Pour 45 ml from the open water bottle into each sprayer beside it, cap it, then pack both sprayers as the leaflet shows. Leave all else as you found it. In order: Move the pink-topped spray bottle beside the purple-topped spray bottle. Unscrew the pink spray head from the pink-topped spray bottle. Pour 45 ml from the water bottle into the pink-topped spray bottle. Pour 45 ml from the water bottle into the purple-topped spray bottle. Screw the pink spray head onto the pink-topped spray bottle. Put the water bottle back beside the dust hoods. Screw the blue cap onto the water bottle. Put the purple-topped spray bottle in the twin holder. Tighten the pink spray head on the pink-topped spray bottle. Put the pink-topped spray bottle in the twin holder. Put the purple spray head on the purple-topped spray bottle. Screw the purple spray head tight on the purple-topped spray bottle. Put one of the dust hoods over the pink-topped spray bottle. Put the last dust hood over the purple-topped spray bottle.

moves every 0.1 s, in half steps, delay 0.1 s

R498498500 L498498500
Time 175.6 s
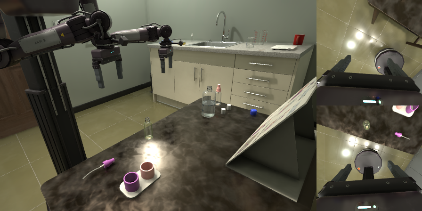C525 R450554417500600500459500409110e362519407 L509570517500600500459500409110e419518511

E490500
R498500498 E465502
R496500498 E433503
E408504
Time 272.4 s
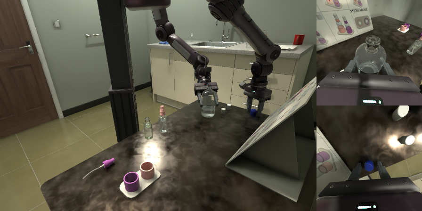C525 R609610441500600500463500593048e556491421 L554596439497547412400500503063e508516534

hold
hold
hold
hold
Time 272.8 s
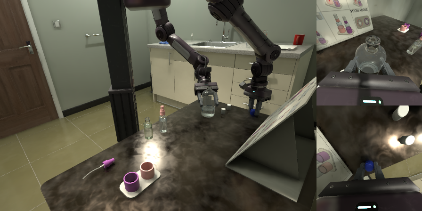C525 R609610441500600500463500593027e555491421 L554596439497547412400500503063e508516534

R496494500
R496488500
R494478500500498498500
R486466497500490498500
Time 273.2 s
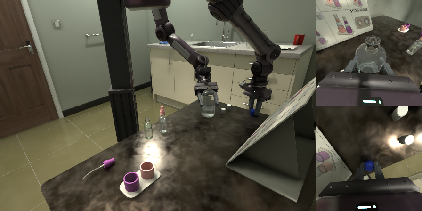C525 R609609441500600500463500593027e557491415 L554596439497547412400500503063e508516534

R474454496500480500500
R458446501500460502500
R444442506500442502500
R428444507500426500500
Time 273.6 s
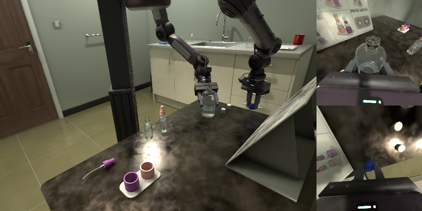C525 R603599441501600500442501582027e558487395 L554596439497547412400500503063e508516534

R418444508500414500500
R412444508500408502500
R414444508500408502500
R416444508498408502500
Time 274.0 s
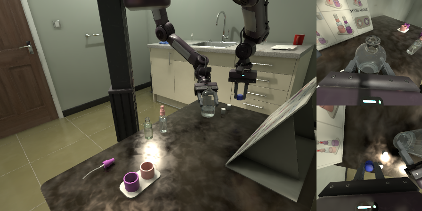C525 R585587442501600500405501530027e559479382 L554596439497547412400500503063e508516534

R414444508498408502500
R416446508500410502500
R416446506500410502500
R424450507498418500500
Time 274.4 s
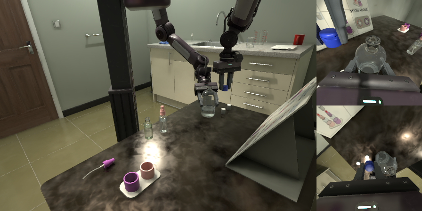C525 R567575443501600500408501462027e560471377 L554596439497547412400500503063e508516534

R434456505498430500500
R452468505500450502500
R470480502500468502500
R486492501500484500500
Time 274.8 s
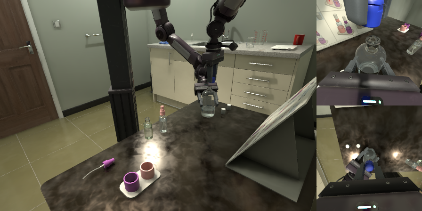C525 R555566444500600500435500424027e561467376 L554596439497547412400500503063e508516534

hold
hold
hold
hold
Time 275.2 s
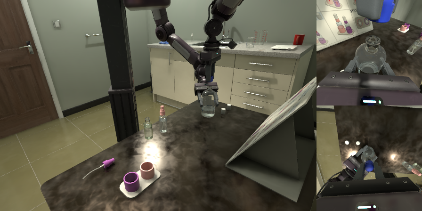C525 R554566444500600500439500421027e561467376 L554596439497547412400500503063e508516534

hold
R498498502
hold
hold
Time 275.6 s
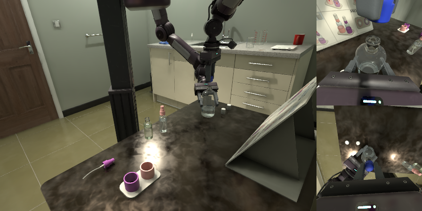C525 R554566444500600500438500421027e562467377 L554596439497547412400500503063e508516534

R498506502494500494500
R496514504489500489500
R496522506485500483500
R496524506482500479500
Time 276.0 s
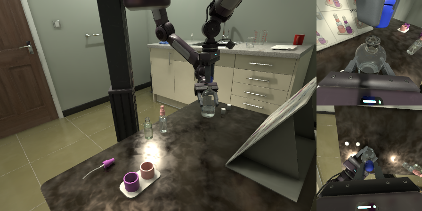C525 R554568444506600495438500421027e564470384 L554596439497547412400500503063e508516534

R496520506487500483500e514514555
R496512502493500490500e511500535
R500508500e509492517
R500506498e507490510
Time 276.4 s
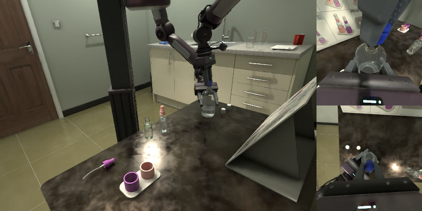C525 R554572445516598487438499421027e566472393 L554596439497547412400500503063e508516534

R502502496
R504500496
hold
R502500496
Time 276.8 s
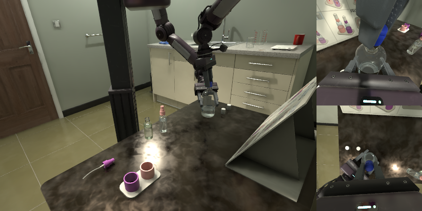C525 R554573445516598487438499421027e567471393 L554596439497547412400500503063e508516534

R502500496504500504500
R502500496507500510500
R502502498509500511500
R500502498511500511500
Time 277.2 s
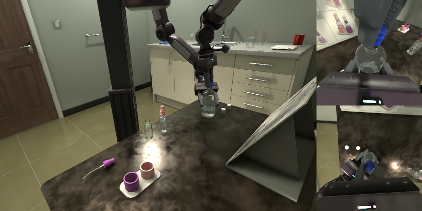C525 R555573444510599491438499421027e565469387 L554596439497548412400499503063e508516534

R498502500511500511500 L496498502
R498502502509500511500
R496502502507500510500
R496500502504500506500
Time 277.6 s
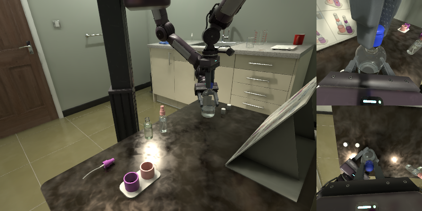C525 R555574444502600498438500421027e564468381 L554596439497548412400499503063e508516534

hold
hold
R498502500
R498502500500508500500
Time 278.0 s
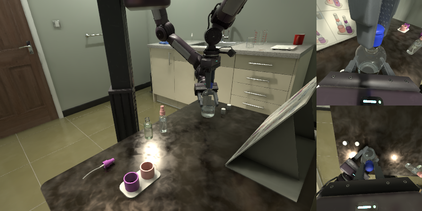C525 R554574445500600499438500421027e564468381 L554596439497547412400499503063e508516534

R498502500500544500500
R498502500500584500500
R498504500502602500500
R498504500502606500500
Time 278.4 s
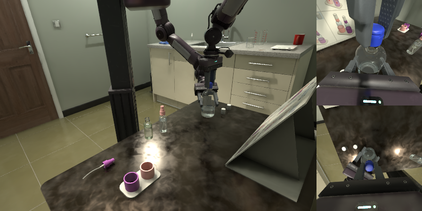C525 R554574445500600499411499454027e561472379 L554596439497547412400500503063e508516534

R498502500500606498500
R498502500500606498500
R498504500500606500500
R498504500500606500500
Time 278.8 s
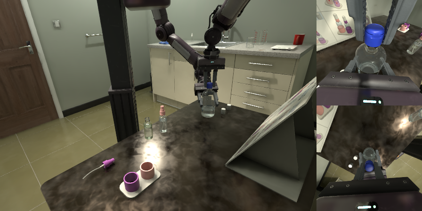C525 R554574445500600500405500531027e557477376 L554596439497547412400500503063e508516534

R498502500500606498500
R498502500500606498500
R498502500500606500500
R498504500500606500500e486518501
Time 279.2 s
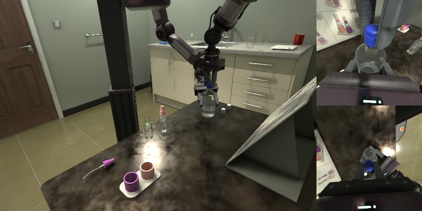C525 R554574445500600500456500590027e552482374 L554596439497547412400500503063e508516534

R498502500498606498500
R498502500498606498500
R498502500500606500500
R498504500500606500500e496506502
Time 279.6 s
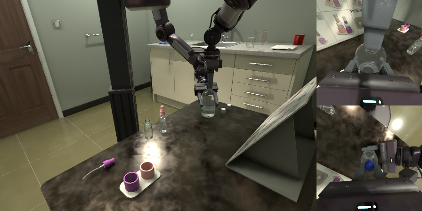C525 R554574445500600500533500594027e549486373 L554596439497547412400500503063e508516534

R498502500498606500500
R498502500498606500500e502502506
R498502500498606500500e504498504
R498504500500606500500e500502504
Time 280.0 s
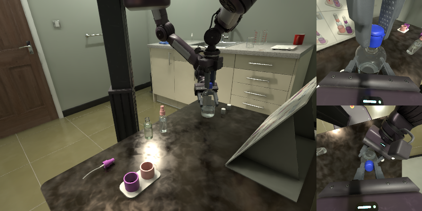C525 R554574445500600500591500542027e549486374 L554596439497547412400500503063e508516534

R498504500500606500500e502500504
R498504500498606500500
R498502502498606500500e502500506
R498502500500606500500
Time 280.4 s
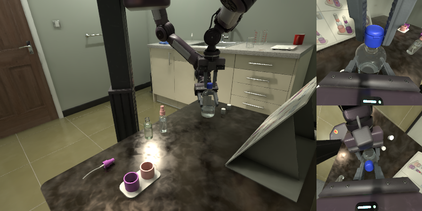C525 R554574445500600500593500464027e549486374 L554596439497547412400499503063e508516534

R498504500500606500500e500500500
R496502500500606500500e504498502
R498502500500606500500
R498502500500598500500
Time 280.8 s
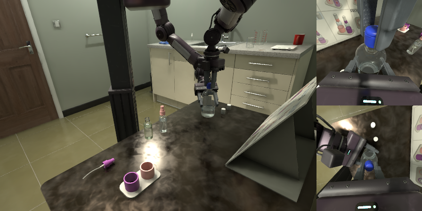C525 R554574445500600500540500408027e548487374 L554596439497547412400500503063e508516534

R498502500500562500500
hold
hold
hold
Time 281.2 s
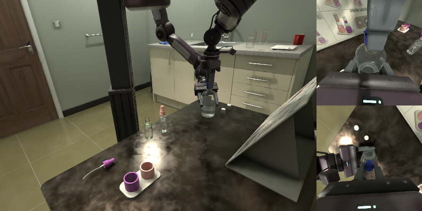C525 R554574445500600500503500400027e546489373 L554596439497547412400500503063e508516534

R498502500500500500515
hold
hold
hold
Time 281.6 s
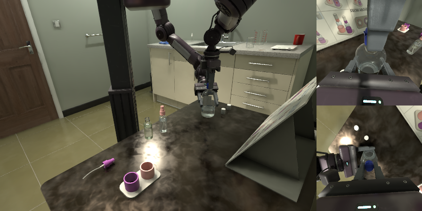C525 R554575445500600500503500400031e546489373 L554596439497547412400500503063e508516534

hold
hold
R498498502500478500500
R498498502500438500500
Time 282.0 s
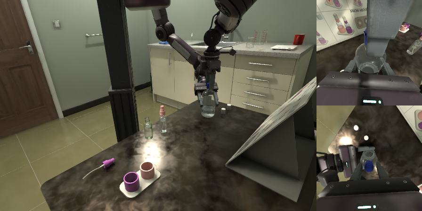C525 R554575444500600500506500400042e546489373 L554596439497547412400500503063e508516534

R498500502500412500500e520480505
R498500502500404500500
R498498500500402500500
R496498500500402500500
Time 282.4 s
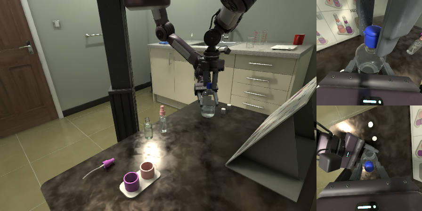C525 R555575445500600500565500424042e550485374 L554596439497547412400500503063e508516534

R498498500500404500500
R498498500500402500500e521478507
R498498500500402500500
R498500502500404500500
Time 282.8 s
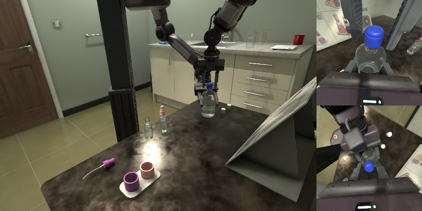C525 R554575445500600500599500489042e554480375 L554596439497547412400500503063e508516534

R498500500500402500500
R498498500500402500500e521476511
R498498500500404500500
R498498500500404500500
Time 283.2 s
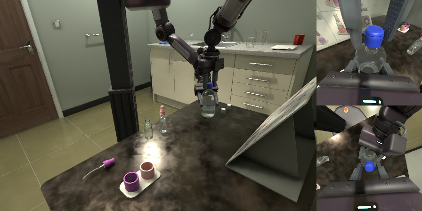C525 R554575445500600500581500559042e558476377 L554596439497547412400500503063e508516534

R496498500500402500500
R498498502500402500500e519474515
R498500500500402500500
R498500500500404500500
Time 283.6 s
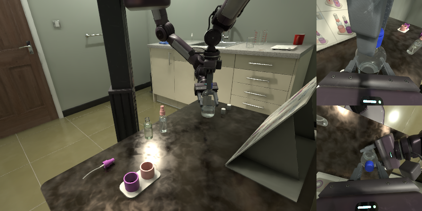C525 R554575445500600500519500598042e562471380 L554596439497547412400500503063e508516534

R498498500500426500500
R498498500500464500500
hold
hold
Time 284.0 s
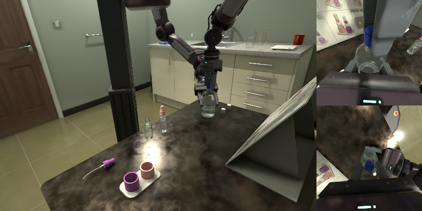C525 R554575445500600500476500597042e563469381 L554596439497547412400500503063e508516534

hold
R498498500500500500476
hold
hold
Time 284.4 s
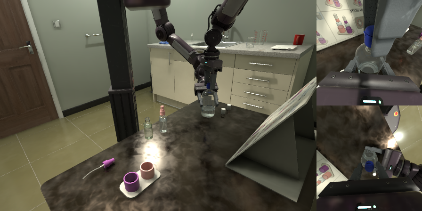C525 R554575445500600500476500597042e563468381 L554596439497547412400500503063e508516534

hold
hold
hold
R498500500500524500500
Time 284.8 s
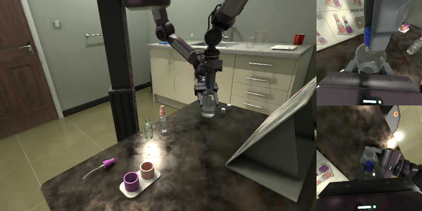C525 R554575445500600500476500597026e563468381 L554596439497547412400500503063e508516534

R498500502500566500500
R498500500500594500500e487520493
R498500500500602500500
R498500500500602500500
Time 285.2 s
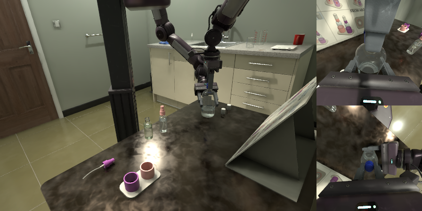C525 R554575445500600500528500596026e560473378 L554596439497547412400500503063e508516534

R498500500498602498500
R498500500498602500500
R498500502500604500500
R498500500500604498500e486518495
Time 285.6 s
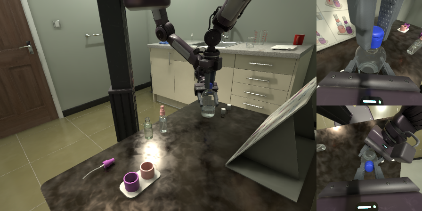C525 R554575445499600500587501549026e556478376 L554596439497547412400500503063e508516534

R498500500498602498500
R498500500500602500500
R498500500500602500500
R498500500498604500500
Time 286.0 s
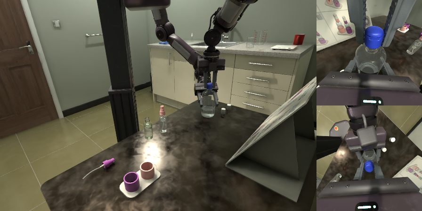C525 R554575445500600500596500474026e552483374 L554596439496547412400500504063e509516534

R500500500498606500500e486518501 L500498500500496500500
R500500502500608498500
R498500502500608498500
R496500502500582500500
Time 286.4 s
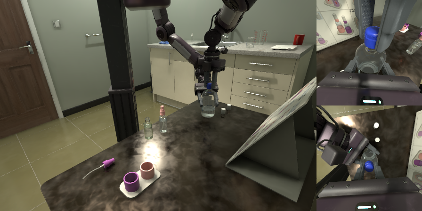C525 R554575445500600500550500413027e548487374 L554596439496547412400500504063e509516534

R498500502500542500500
hold
hold
hold
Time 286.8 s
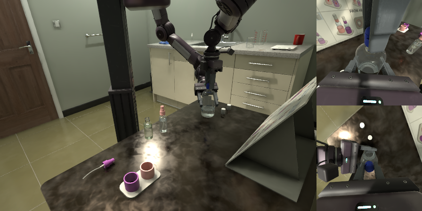C525 R555575445500600499525500403027e547488374 L554596439496547412400500504063e509516534

R498500500500502500516
hold
hold
hold
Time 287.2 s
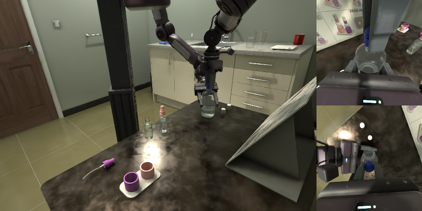C525 R555575444499600499525500403027e547488374 L554596439497547412400500504063e509516534

hold
L496500502
R496498502500476498500e510492501
R498498502500434500500
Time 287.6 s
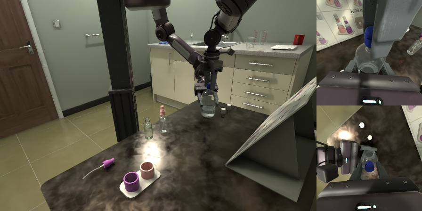C525 R554575444500600500526500404043e548488374 L554596439497547412400500503063e508516534

R498498500500404500500
R498500500500396500500
R498500500500394500500e521476507
R498498502500394500500
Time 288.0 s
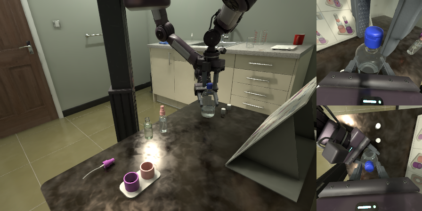C525 R554575445500600500583500444043e552483375 L554596439497547412400500503063e508516534

R498498500500394500500
R498498500500394500500
R498498500500394500500
R498498502500394500500e523474512
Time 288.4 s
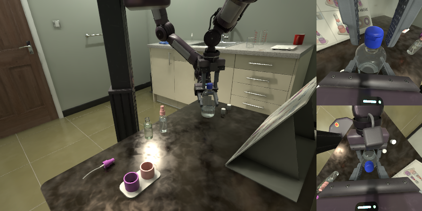C525 R554575445500600500598500522043e555479376 L554596439497547412400500503063e508516534

R498498502500394500500
R498498500500394500500
R496500500500396502500
R498500500500396500500e521474517
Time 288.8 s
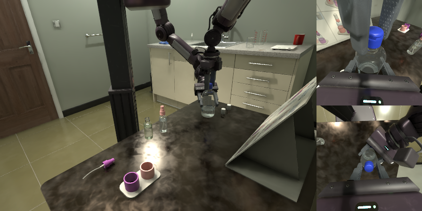C525 R554575445500600500552500585043e559474378 L554596439497547412400500503063e508516534

R498498500500418500500
R498498500500460500500
hold
R498498500
